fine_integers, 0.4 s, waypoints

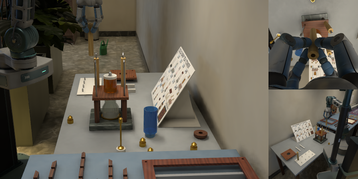R 525 35 1153, -1 0 -100, 25 97 0, 16, tips 0 -18 157, 17 0 157, 0 18 157, -18 0 157. Base. Camera 1479 -1173 1459, -49 80 -35, 85 52 0
52506,3523,115318,-4027,-31101,-16,1627,0,-1759,15657,1742,0,15675,0,1767,15683,-1787,0,15660,0,0,0

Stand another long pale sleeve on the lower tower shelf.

56664,590,115531,-4182,-31151,-42,176,0,-521,15034,-58,-100,14677,0,-94,14638,12,-100,14661,-1,1,1
